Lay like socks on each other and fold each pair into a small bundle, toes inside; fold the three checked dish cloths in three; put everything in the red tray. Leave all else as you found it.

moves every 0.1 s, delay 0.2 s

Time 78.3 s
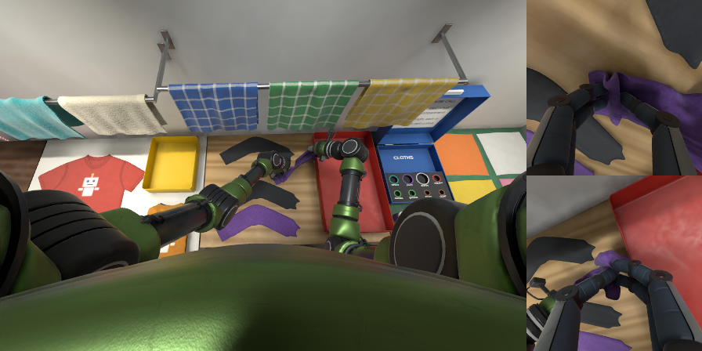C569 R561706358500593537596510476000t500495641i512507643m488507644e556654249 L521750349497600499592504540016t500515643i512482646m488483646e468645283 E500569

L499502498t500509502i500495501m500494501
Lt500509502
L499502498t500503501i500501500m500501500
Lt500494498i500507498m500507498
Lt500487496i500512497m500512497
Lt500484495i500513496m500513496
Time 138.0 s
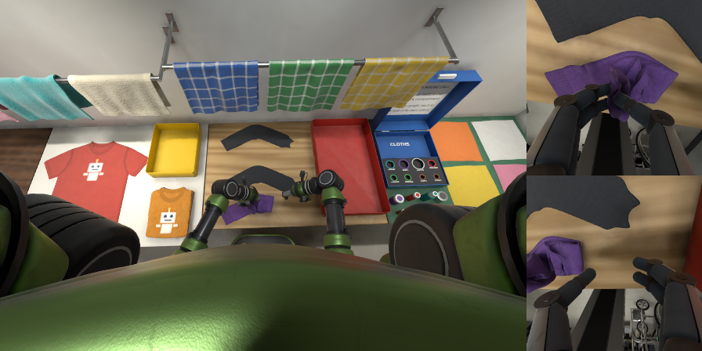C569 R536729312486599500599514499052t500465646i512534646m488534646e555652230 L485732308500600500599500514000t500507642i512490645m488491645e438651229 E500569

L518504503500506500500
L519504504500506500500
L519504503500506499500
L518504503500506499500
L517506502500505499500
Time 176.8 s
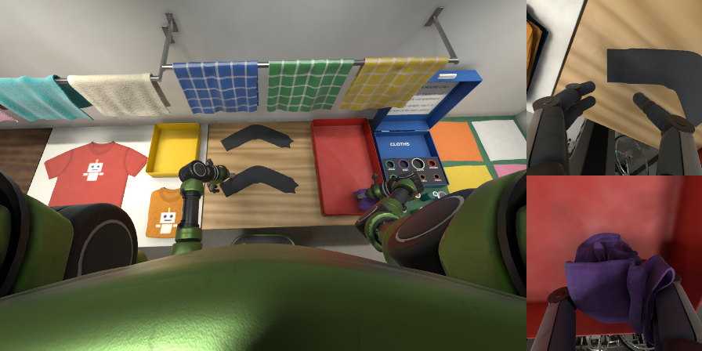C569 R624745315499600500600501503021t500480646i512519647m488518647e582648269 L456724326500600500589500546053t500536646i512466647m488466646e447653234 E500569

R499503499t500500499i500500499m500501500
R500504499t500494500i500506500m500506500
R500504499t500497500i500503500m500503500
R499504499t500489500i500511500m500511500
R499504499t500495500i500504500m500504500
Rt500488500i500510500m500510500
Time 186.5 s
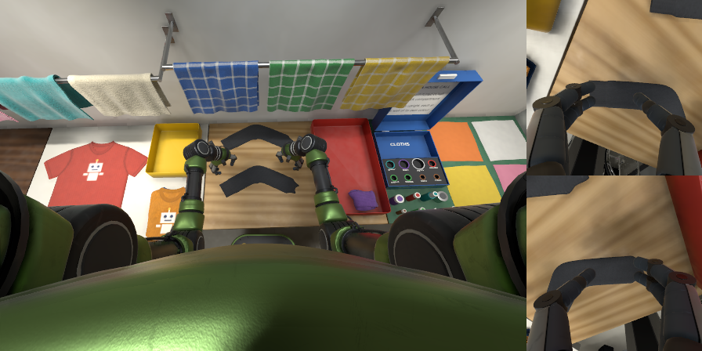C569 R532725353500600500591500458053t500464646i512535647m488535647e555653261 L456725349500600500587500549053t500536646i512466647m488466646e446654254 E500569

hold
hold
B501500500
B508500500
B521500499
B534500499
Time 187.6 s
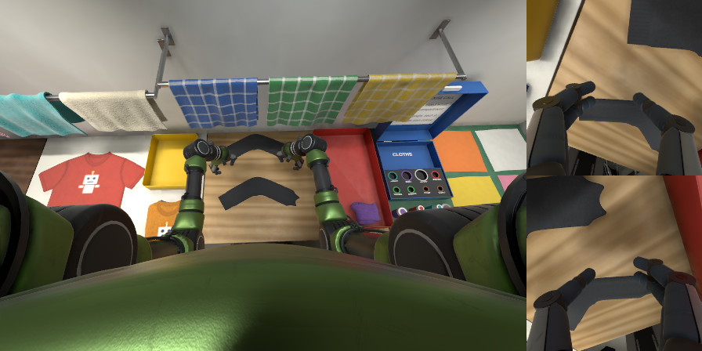C569 R532725353500600500591500458053t500464646i512535647m488535647e555653257 L456725348500600500587500549053t500536646i512466647m488466646e446654251 E500569

hold
hold
hold
hold
hold
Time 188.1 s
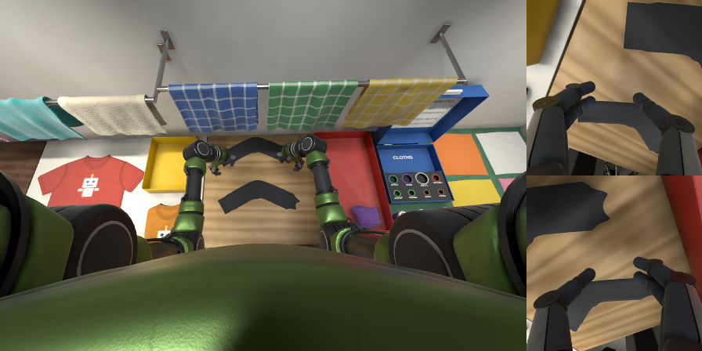C569 R532724354500600501591500458053t500464646i512535647m488535647e555653262 L456724349500600501587500549053t500536646i512466647m488466646e446654256 E500569

hold
hold
hold
hold
hold
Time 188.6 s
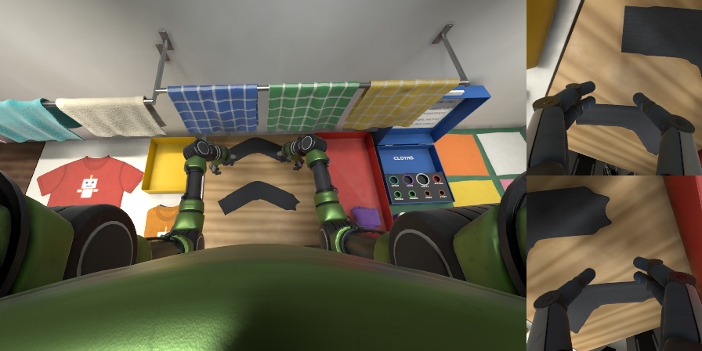C569 R532725353500600500591500458053t500464646i512535647m488535647e555653260 L456725348500600500587500549053t500536646i512466647m488466646e446654253 E500569

hold
R500501501 L500501501
R500505500e500505500 L500505499e500505500
R500512498e500513500 L500513498e500513500
R500521497e500521500 L500522497e500521500
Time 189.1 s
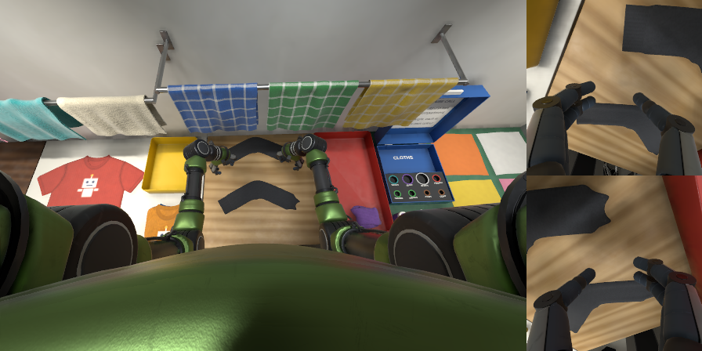C569 R532725353500600500591500458053t500464646i512535647m488535647e555653261 L456725349500600500587500549053t500536646i512466647m488466646e446654255 E500569

R500528498e500525501 L500528498e500525502
R500531499e500526502 L500530499e500526502
R500528500e500526502 L500528500e500526502
R500521500e500526500 L500521500e500526500
Re500519500 Le500519500
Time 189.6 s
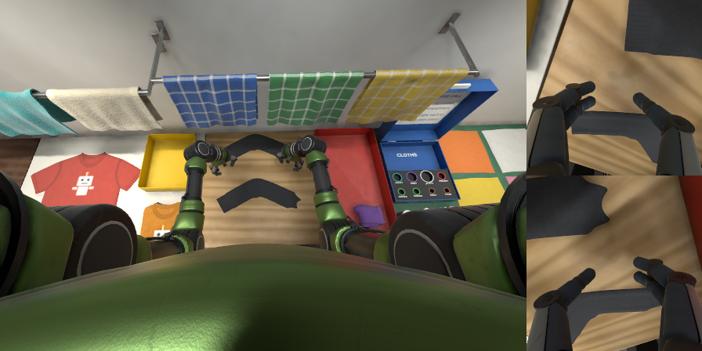C569 R532727353500600500591500458053t500464646i512535647m488535647e555652261 L456727348500600500587500549053t500536646i512466647m488466646e446653255 E500569

R500504499
hold
L500500499
hold
hold
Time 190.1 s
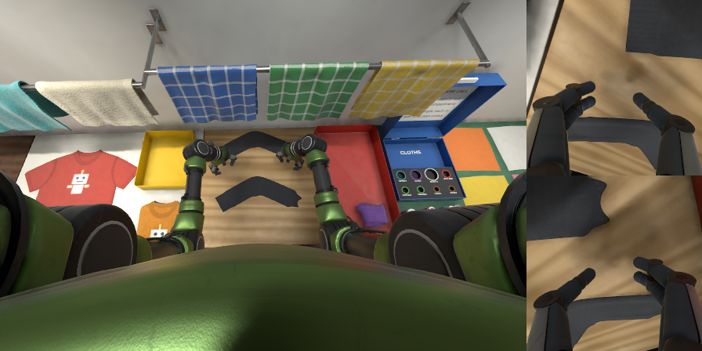C569 R532725353500600501591500458053t500464646i512535647m488535647e555653261 L456725348500600500587500549053t500536646i512466647m488466646e446654254 E500569

R500501513 L501501513
R500502527 L501502526
R499502539500500499500 L500503537499500501500
R499503542499500499500 L500504540
R498503542 L500503540499500501500
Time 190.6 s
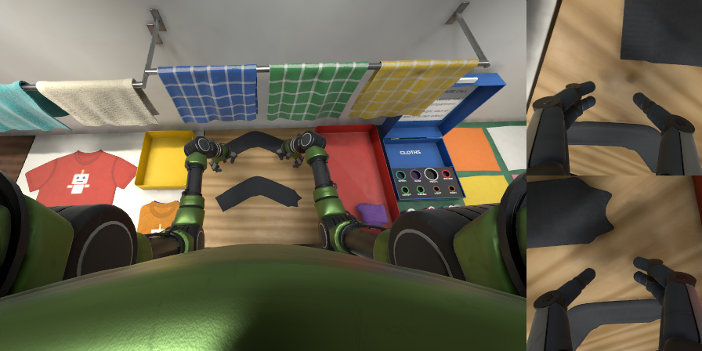C569 R532726359500600500591500458053t500464646i512535647m488535647e555653265 L457725354500600501587500549053t500536646i512466647m488466646e445653259 E500569

R498503541499500499500 L500503538
R498502540 L500502538500500501500
R499501538500500499500 L500502535
R499501526 L500501525500500501500
R500500513
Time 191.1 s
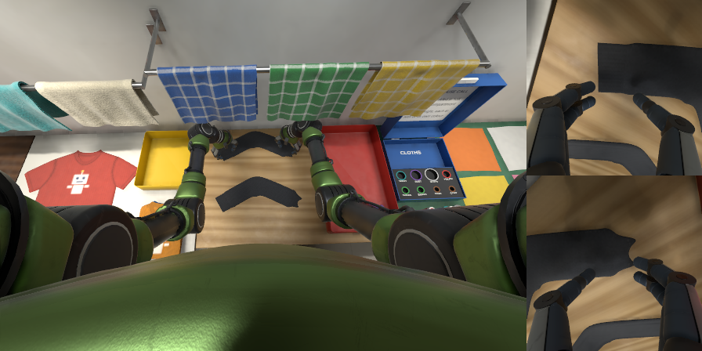C569 R531727377502600499591498458053t500464646i512535647m488535647e553646285 L457727371498600499587502549053t500536646i512466647m488466646e445650277 E500569

hold
hold
hold
L501499499
hold
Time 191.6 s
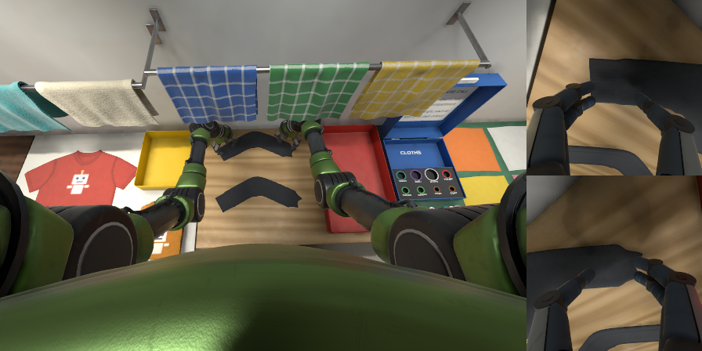C569 R531728382502600499591498458053t500464646i512535647m488535647e552642293 L456728375498600499587503549053t500536646i512466647m488466646e445647284 E500569

L501500501
hold
L501499500
hold
hold
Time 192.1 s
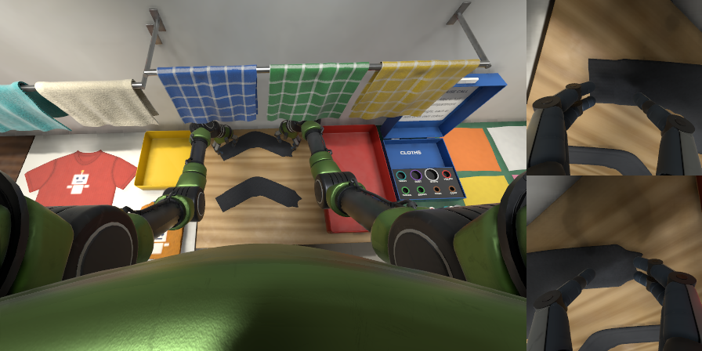C569 R531728382502600499591498458053t500464646i512535647m488535647e552642293 L457728376498600499587503549053t500536646i512466647m488466646e445647284 E500569

hold
R498503499t500499500i500501500 L500503500t500501500m500499500
R495507500500500499500t500498500m500501500 L500507500t500502500i500498500m500498500
R493510500 L500510500499499501500
R493510500500500499500t500498500i500502500m500502500 L501510501t500502500i500498500m500497500
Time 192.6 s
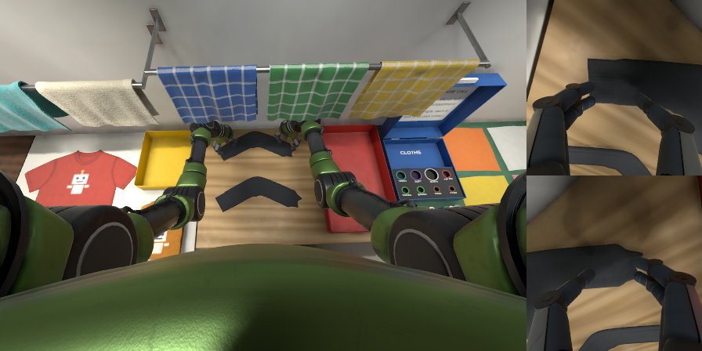C569 R531728382502600499590498457054t500464646i512535647m488535647e552642294 L457728376498600499587503549053t500536646i512465647m488466646e445647285 E500569

R493510500500500499500 L501510501m500498500
R494510500 L501509500500500501500
R496507499500500499500 L500506500
hold
hold
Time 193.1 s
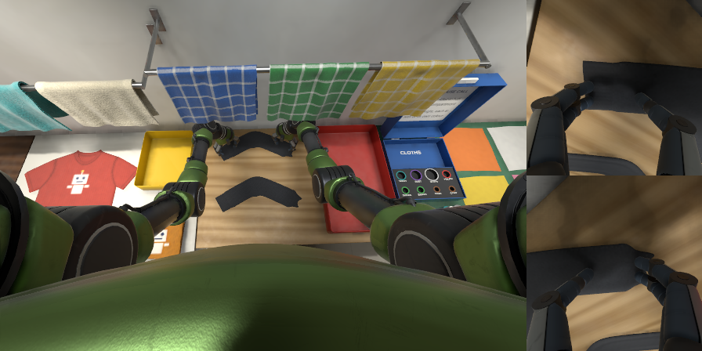C569 R528733382504600498590496458057t500462646i512537647m488537647e551640297 L457733376497600498586504550057t500538646i512464647m488463646e445645288 E500569

hold
hold
hold
R500498499 L500499498
R499498499
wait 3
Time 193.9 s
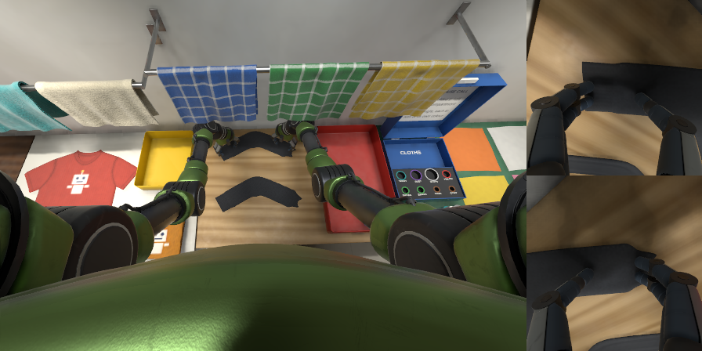C569 R527733382504600498590495457057t500462646i512537647m488537647e550639298 L457734376496600498586504550057t500538646i512464647m488463646e445645288 E500569

hold
R501501499 L500500499
R501502499 L500502499
R501503499 L500503499
R500503499 L500504499
R500504499 L500504499
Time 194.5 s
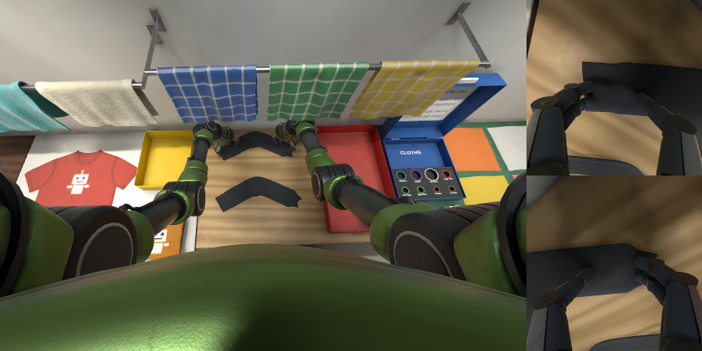C569 R527734382504600498590495458057t500462646i512537647m488537647e550639298 L457734376496600498586504550057t500538646i512464647m488463646e445645288 E500569

R500504498 L500504498
hold
hold
R501502498
Lt500501500
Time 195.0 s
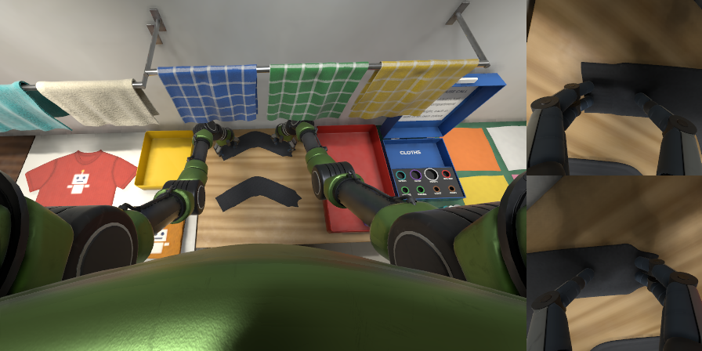C569 R527735383504600499590496457057t500463645i512537647m488537647e550638300 L457735377497600499587503550057t500537645i512464647m488463646e445645290 E500569

Rt500498501 L499504498
Lt500502501
Lt500502501
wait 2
R499503499t500503500i500497500m500497500 L500503499t500498500i500502499m500502500
Rt500509499i500493499m500493499 L501503499t500492499i500507499m500506499
R498502499t500516497i500487498m500487498 L502503500t500485497i500511498m500511498
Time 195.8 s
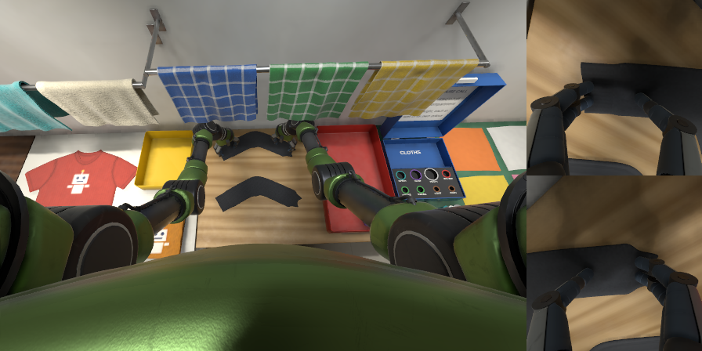C569 R527735383503600499590497457058t500462646i512537647m488537647e550639300 L457735377497600499587503550057t500538645i512463647m488463646e445645290 E500569

R499502499t500521495i500484497m500484497 Lt500479495i500515497m500515497
R499502499t500519495i500486497m500485497 L502503499t500481495i500515497m500515497
R498501499t500510498i500491499m500491499 Lt500489498i500510499m500510499
R498500499t500503500i500497500m500497500 L502501499t500497501i500505501m500505501
R498500499t500495503i500504502m500504502 L502501499t500501503i500501502m500501502
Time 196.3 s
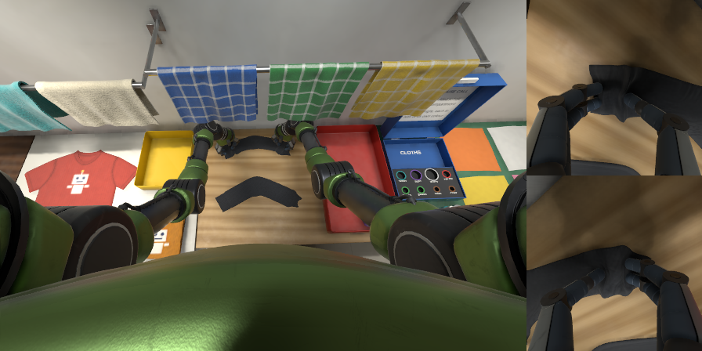C569 R526735383504600498590496458023t500481642i512521644m488521644e550638300 L458736377497600498587504550025t500519641i512478644m488477644e445644290 E500569

R499501500t500490503i500508502m500508502 L502502500t500502502i500499501m500499501
R498501500t500489503i500508502m500509502 L502503500t500506502i500496501m500496501
R498502500t500492503i500505502m500505502 L502504500t500508503i500495502m500495502
R498503499t500494503 L503503500t500509503i500495502m500495502
R498504499t500499501i500499500m500499500 Lt500507503i500497502m500498502
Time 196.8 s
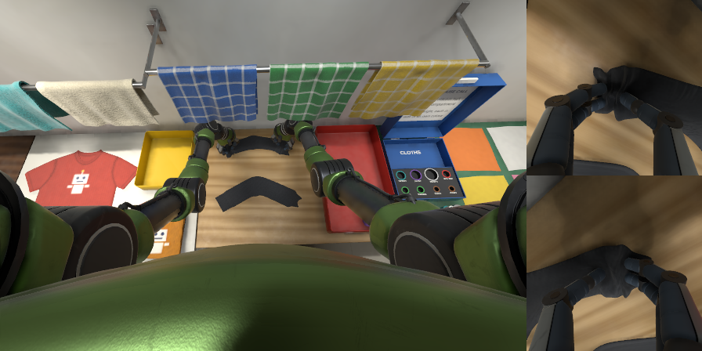C569 R526735384504600499590496458028t500478643i512524646m488523646e549637302 L458735378496600498586504550019t500517642i512481645m488480645e446644291 E500569

R498504499t500507498i500492498m500492498 L503504499t500507503
R498503499t500514495i500486496m500486496 L502504499t500501501i500501500m500501500
R498502499t500515495i500485496m500485496 L503504500t500493498i500508498m500508498
R498501500t500512496i500489497m500489497 Lt500486495i500514496m500514496
R498501500t500509498i500492498m500492498 L503503499t500484494i500514495m500514495
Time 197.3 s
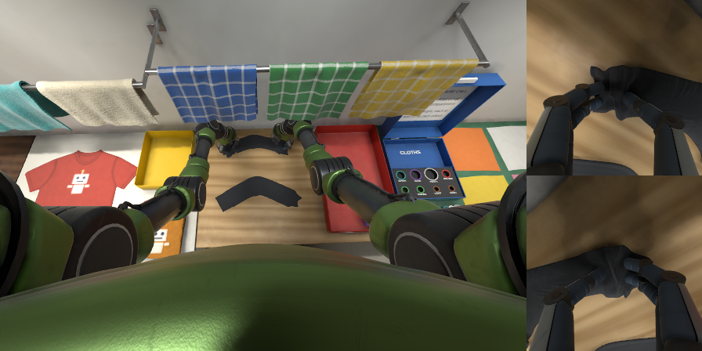C569 R525736384504600499590496457019t500483642i512519645m488519645e549636303 L459735379496600498586504550026t500520644i512478647m488477647e446644292 E500569

R498501500i500494499m500494499 L502501499i500511497m500511497
R498501499t500506499i500494499m500494499 L502501499t500491497i500508498m500508498
R498502499t500506498i500494499m500493499 L502501499
R498502499t500507498i500493499 L502502500t500493498i500507498m500507498
R498502499i500493498m500492498 L503503500t500492497
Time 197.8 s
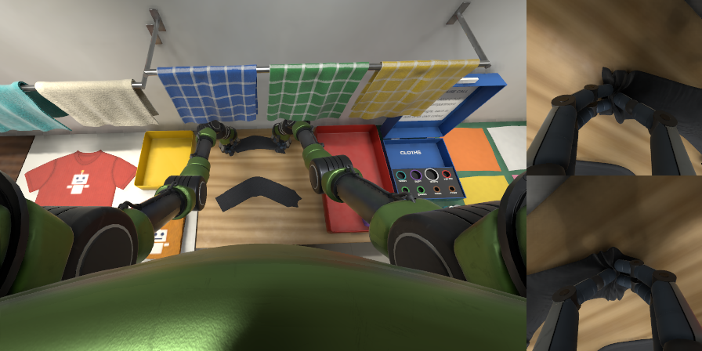C569 R524736384504600498590495457000t500493640i512509643m488510643e548636303 L460736379496600498586504550000t500508640i512490643m488490643e446643292 E500569

R498502499t500508497 Li500507498m500508498
R498503499i500492497m500492497 L503503500t500492497i500508498
R498503499t500509496m500491497 L502503500
R497503499 L503503500t500491497
R497502499 L503503500i500508497m500509497
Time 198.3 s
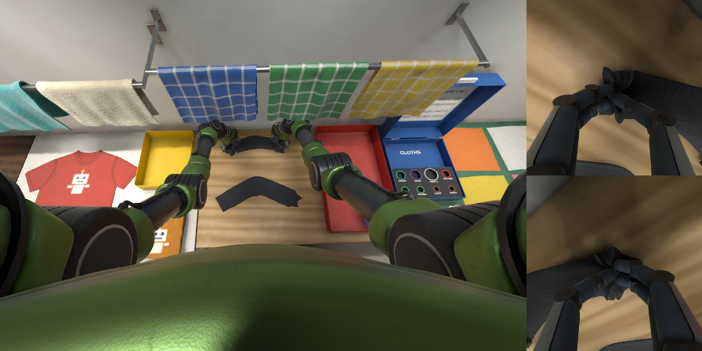C569 R523736385504600499590495457000t500494641i512508644m488509644e548634305 L461736380496600498586504550000t500507641i512491643m488490644e447643294 E500569

Li500509497
L502503500t500491496m500510497
Ri500491497
L501502499
Lt500490496
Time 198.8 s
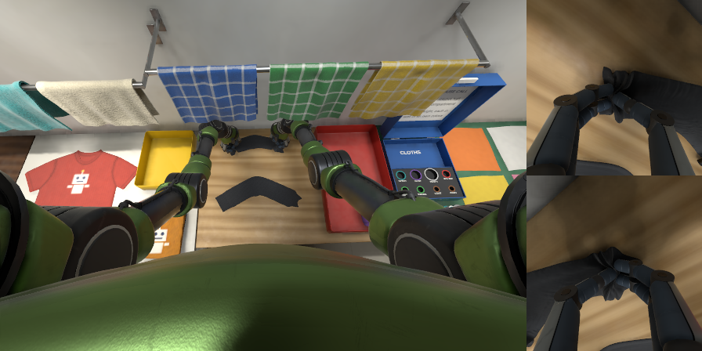C569 R522736385504600499590495458000t500494641i512508644m488509644e547634306 L462736380496600498586504550000t500507641i512491644m488490644e447642294 E500569

hold
Li500510496m500510496
Lt500490495m500511496
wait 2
R500496496500500502500 L500496497500500499500
R500489495501500503500 L500490495501500498500
R500483494501500504500t500510496m500491497 L501484494502501497500
R501480492 L501481493502501497500t500489495
R501483485501500502500 L501483486
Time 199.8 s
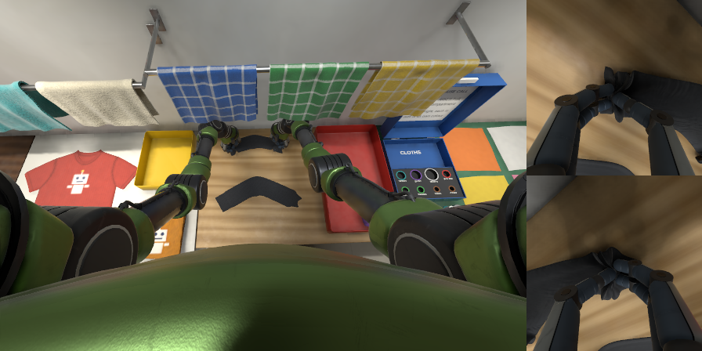C569 R522735384503600498590497458000t500494641i512508644m488508644e548636302 L462734379497600498587504550000t500506642i512491644m488490645e447643292 E500569

R501487478t500510495i500491496m500491496 L501487479
R500491473i500490496m500490496 L502491474
R500492472 L502492473i500510496
R501493471 L502493473
R501492472t500511495 L502493472
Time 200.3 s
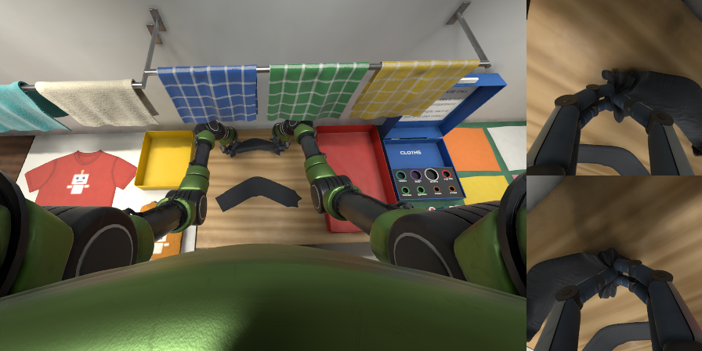C569 R522728378500600500590500457000t500494642i512508644m488508644e550644289 L462728373500600500587501549000t500506642i512491644m488490645e446648281 E500569

R501492472 L502493472m500511495
R500492473 L502492472
R501489475 L502489476i500510496
R501486478i500490496 L502486479
R501483481 L502483481
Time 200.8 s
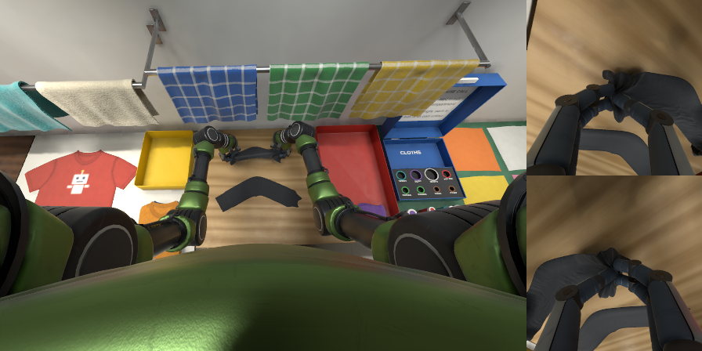C569 R522725366500600500591500458000t500494642i512508645m488507645e552650275 L463725361500600500587500549000t500506642i512492644m488490645e446652268 E500569

R501483482m500490496 L502483482
R501483482 L503482482
R501483482 L502483482
R501483482 L502482482
R500482482 L502482482
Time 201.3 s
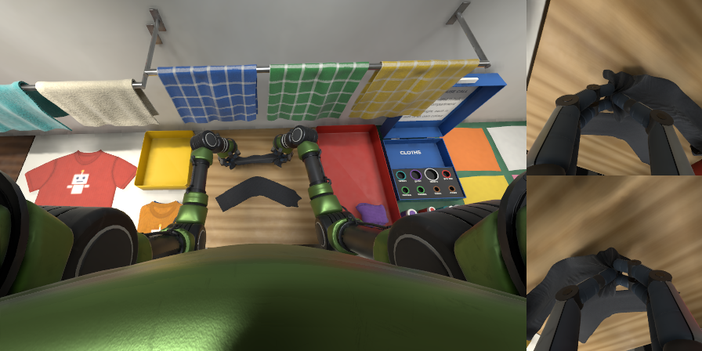C569 R522718358500600500591500457000t500494642i512507645m488507645e553652266 L464719353500600500587500549000t500507642i512492645m488490645e446653259 E500569

R501482482 L502482482
R501483482 L502483482
R501486479 L503486479
R501489476 L504489476
R502492473 L504492473
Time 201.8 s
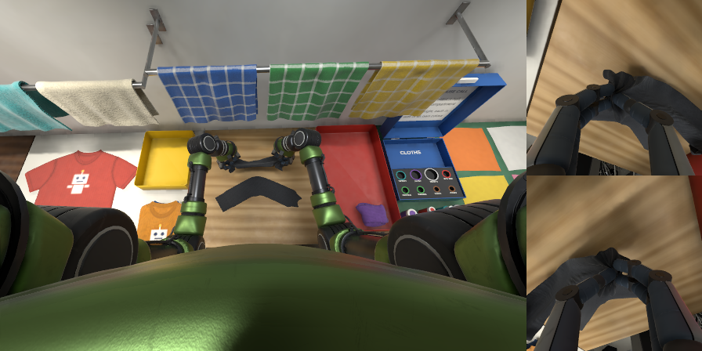C569 R523711351500600500591500458000t500494642i512507645m488507645e555653258 L465711346500600500587500549000t500507642i512492645m488490645e446654251 E500569

R502493474 L504493474
R501495481 L503495481
hold
hold
hold
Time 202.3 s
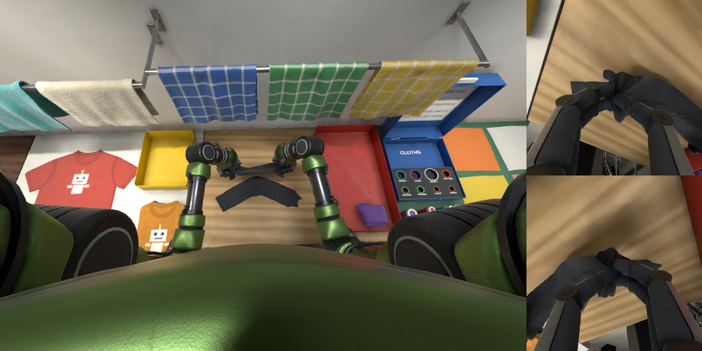C569 R523707341500600500591500458000t500494642i512507645m488507645e556654249 L466707336500600500587500549000t500507642i512492645m488490645e445654242 E500569

hold
hold
hold
hold
hold
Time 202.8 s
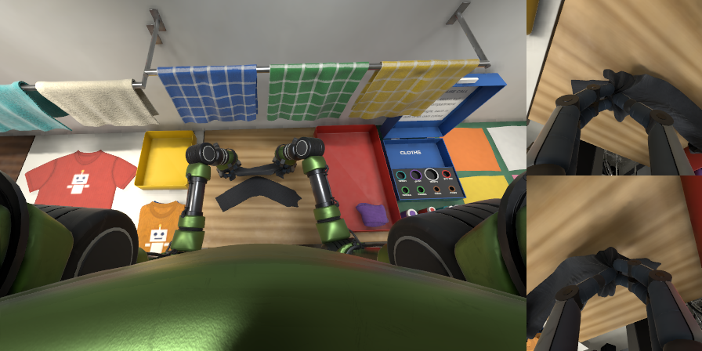C569 R523707340500600500591500458000t500494642i512507645m488507645e556654248 L466707335500600499587501549000t500507642i512492645m488490645e445654241 E500569

R501505495 L500505495
R501510492 L500510491
R501514488 L500514487
R500514487 L501515486
R500515485 L500515485
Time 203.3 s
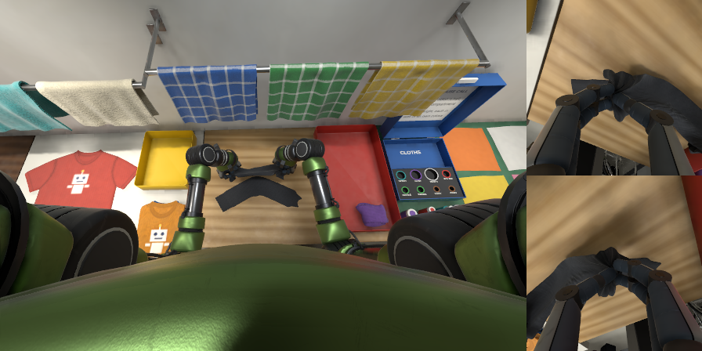C569 R523709339500600500591500458000t500494642i512507645m488507645e557654247 L466709334500600499587501549000t500507642i512492645m488490645e445654240 E500569

R500515484 L500515484
R500514484 L500514484
R500514484 L500514484
R500514484 L500514484
R500514484 L500513484501500499500
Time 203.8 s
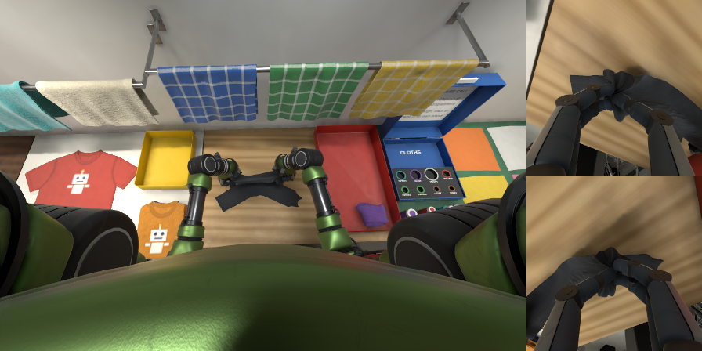C569 R523715333500600500591500457000t500494642i512507645m488507645e558654242 L466715329500600500587501549000t500507642i512492645m488490645e445653234 E500569

R500514484501500502500 L500514484501500498500
R501514485501500503500 L500514485502499497500
R501514485502500504500 L500514486502499497500
R501514486502501503500 L500514486502499497500
R500514486502501503500 L500514486502500497500
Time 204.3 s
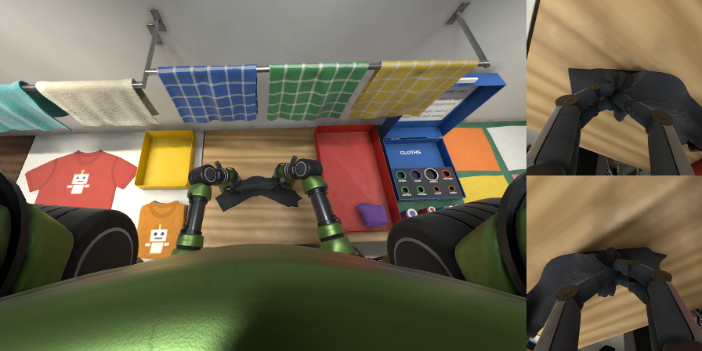C569 R523721327498600500591502458000t500494642i512507645m488507645e559653236 L466721322501600500587499549000t500507642i512492645m488490645e444652228 E500569

R500514487502500503500 L500514486502500497500i500510496
R498513491 L502513492502500497500
R496512496 L504512497
R494510501500500501500 L507510501
R493510502 L507510502m500512495
